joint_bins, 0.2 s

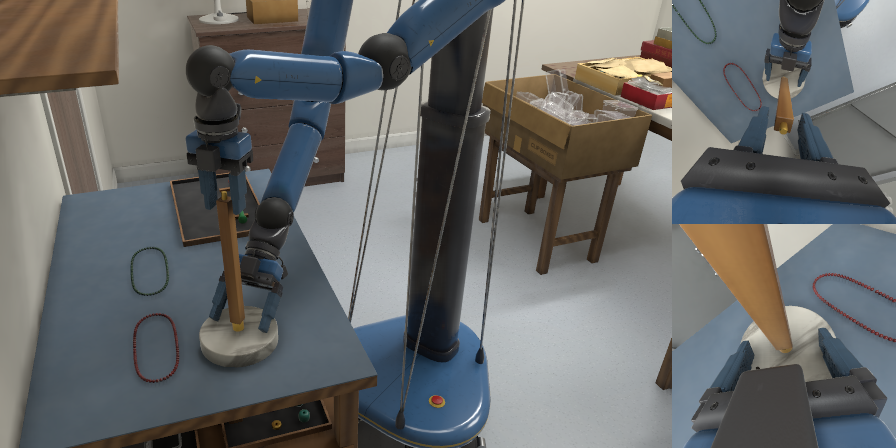R joints -20 26 32 -2 -6 2, 662 -4 46, 75 27 -61, 34 -94 0, 94. L joints -20 53 49 0 -102 40, 670 0 305, 0 0 -100, -34 94 0, 42. Torso joints 845. Base. Camera 1244 710 777, -67 -55 -50, -63 78 0

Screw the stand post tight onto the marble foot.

128 128 128 128 128 128 255 128 127 129 128 128 215 115 128 128 128 128
